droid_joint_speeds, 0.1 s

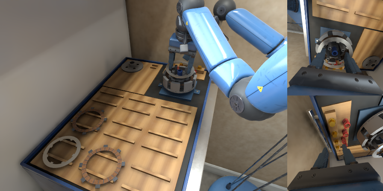R joints 2 -1 118 8 -87 -15, 518 -201 87, 48 13 -87, -25 97 0, 46. L joints -34 20 100 0 -112 -42, 478 -52 109, 11 -7 -99, 97 25 9, 60. Torso joints 832. Base. Camera 208 501 476, 49 -59 -64, -80 -60 -6

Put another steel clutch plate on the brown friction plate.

[0.01, 0.00, 0.00, 0.01, 0.00, -0.01, 0.51, -0.01, 0.18, -0.36, 0.01, -0.15, 0.05, 0.32, 0.000, 0.000, 0.000, 0.00]
